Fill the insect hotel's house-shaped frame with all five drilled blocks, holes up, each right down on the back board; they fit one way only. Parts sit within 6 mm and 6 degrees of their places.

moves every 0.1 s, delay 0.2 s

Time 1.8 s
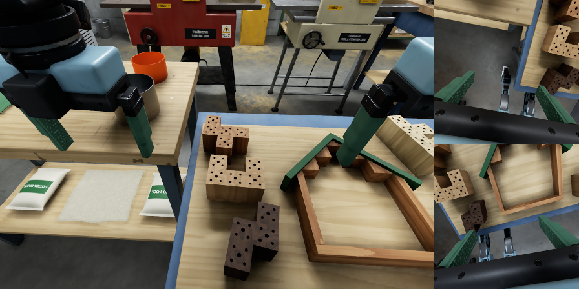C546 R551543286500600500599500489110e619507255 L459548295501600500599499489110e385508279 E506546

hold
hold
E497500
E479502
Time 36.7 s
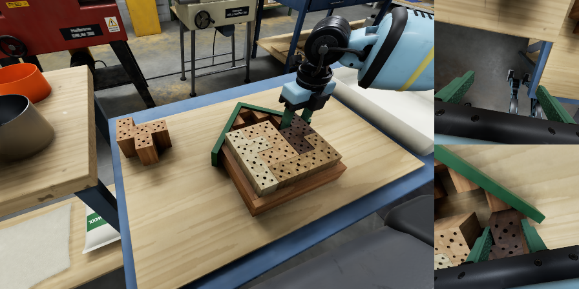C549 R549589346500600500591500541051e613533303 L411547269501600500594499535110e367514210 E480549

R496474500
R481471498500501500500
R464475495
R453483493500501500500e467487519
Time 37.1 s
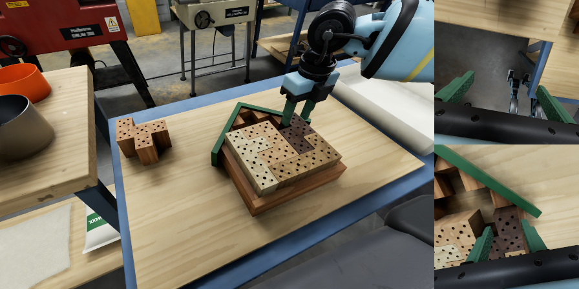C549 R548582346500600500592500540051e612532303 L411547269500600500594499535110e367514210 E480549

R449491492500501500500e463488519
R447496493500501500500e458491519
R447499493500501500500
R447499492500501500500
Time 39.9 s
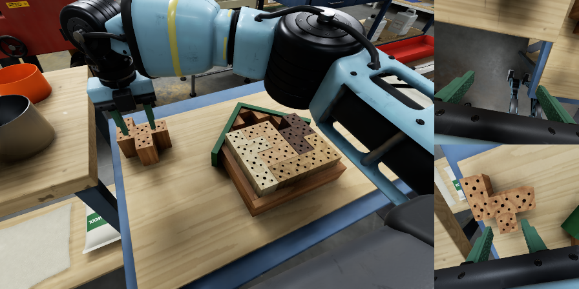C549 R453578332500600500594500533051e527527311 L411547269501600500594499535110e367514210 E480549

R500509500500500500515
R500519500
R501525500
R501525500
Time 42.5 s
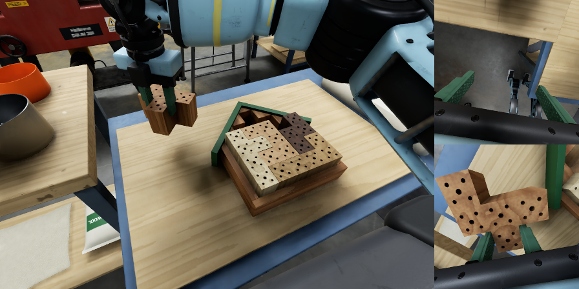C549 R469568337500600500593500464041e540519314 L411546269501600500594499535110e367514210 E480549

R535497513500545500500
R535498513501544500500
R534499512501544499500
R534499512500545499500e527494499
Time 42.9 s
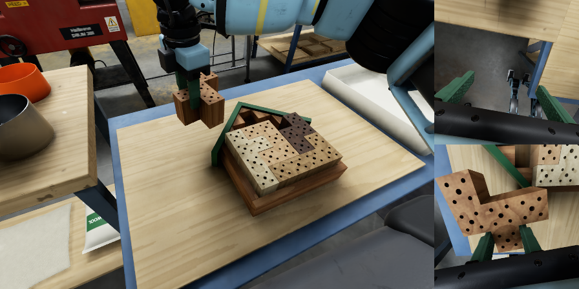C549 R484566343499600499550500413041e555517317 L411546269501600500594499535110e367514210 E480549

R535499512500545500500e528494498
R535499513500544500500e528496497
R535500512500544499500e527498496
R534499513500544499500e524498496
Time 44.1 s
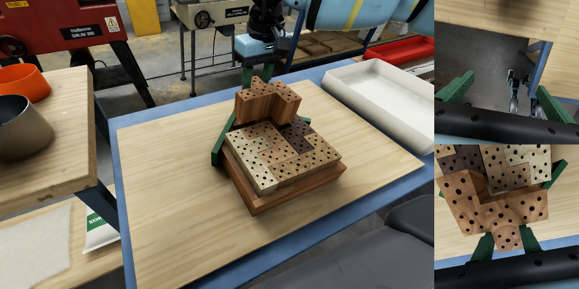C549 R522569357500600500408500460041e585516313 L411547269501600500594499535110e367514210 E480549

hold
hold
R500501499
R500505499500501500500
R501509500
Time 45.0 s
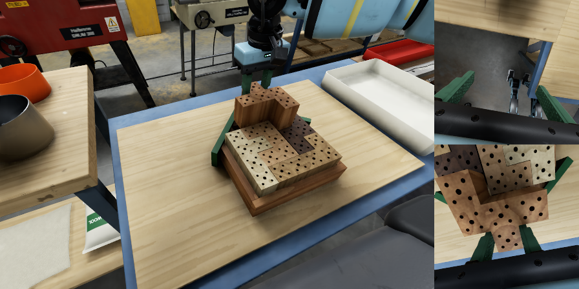C549 R522574357500600500408500461041e586517314 L411547269501600500594499535110e367514210 E480549

R500520499
R500523500
R500519500
R500515500
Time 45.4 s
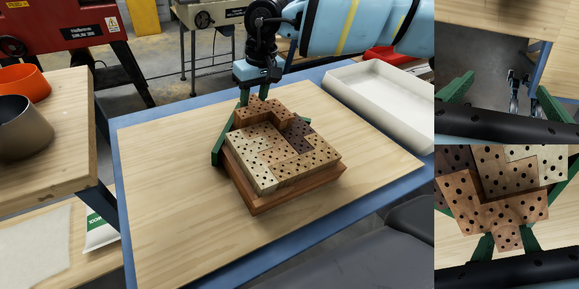C549 R522583357500600500408500461041e586521315 L411547269501600500594499535110e367514210 E480549

R500510500
hold
hold
hold
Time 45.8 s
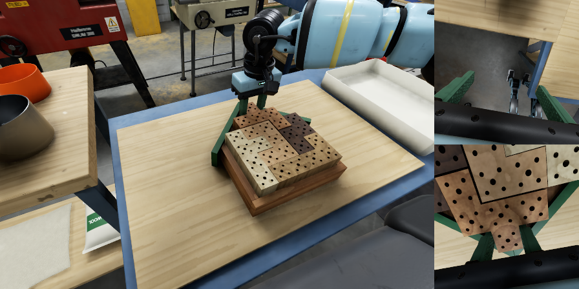C549 R522589357500600500408500461041e586525316 L411547269501600500594499535110e367514210 E480549

R501500500500500500510
hold
hold
hold
R499493500
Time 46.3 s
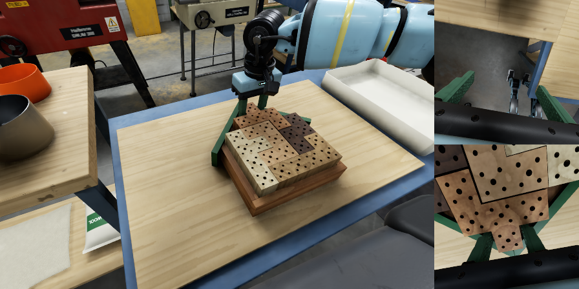C549 R522589357500600500408500461051e586525316 L411547269501600500594499535110e367514210 E480549

R499480500e499488498
R503466498e504483495
R509457495e509482493
R518457491e519484489
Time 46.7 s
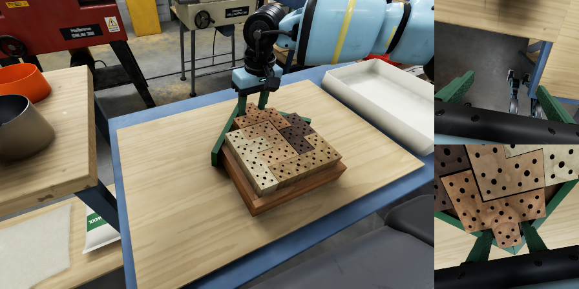C549 R522585357500600500408500461051e586523315 L411547269501600500594499535110e367514210 E480549

R529463485e528485485
R538472480
R541477479
R538481480
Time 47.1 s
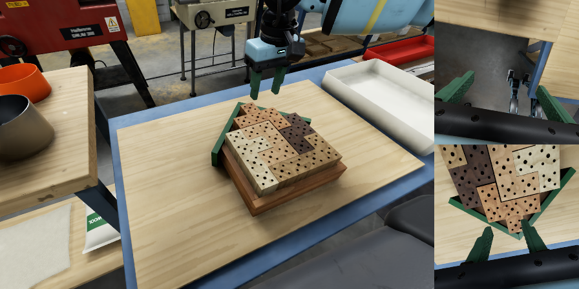C549 R530568353500600500408500461051e594515311 L411547269501600500594499535110e367514210 E480549

R531485484
R520491490
R509497495
hold
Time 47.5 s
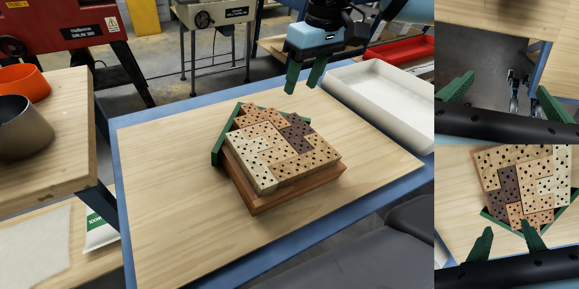C549 R546559345500600500408500461051e609515302 L411547269501600500594499535110e367514210 E480549

hold
hold
hold
hold
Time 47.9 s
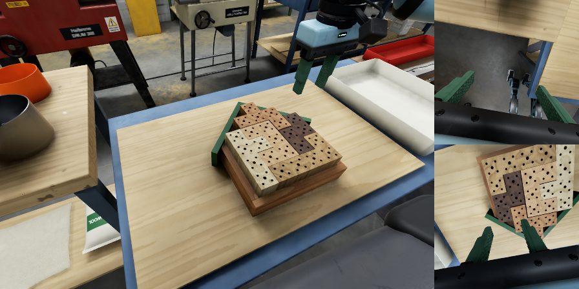C549 R548558343500600500408500461051e611515301 L411547269501600500594499535110e367514210 E480549

hold
hold
hold
hold
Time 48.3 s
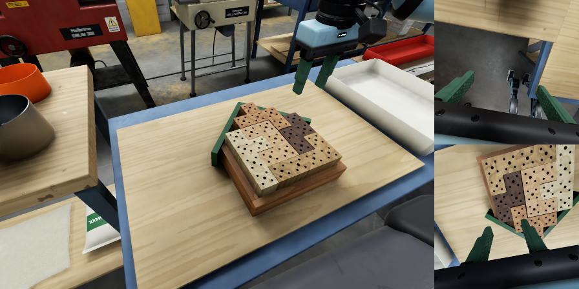C549 R548558343500600500408500461051e611515301 L411547269501600500594499535110e367514210 E480549

hold
hold
hold
hold
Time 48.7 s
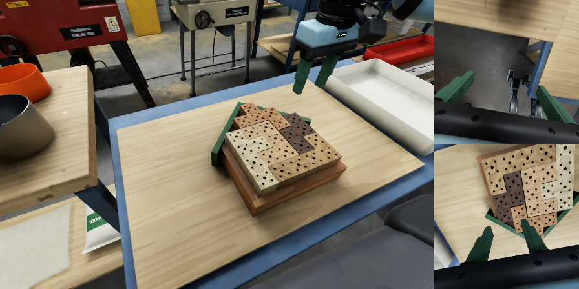C549 R548558343500600500408500461051e611515301 L411547269501600500594499535110e367514210 E480549

done
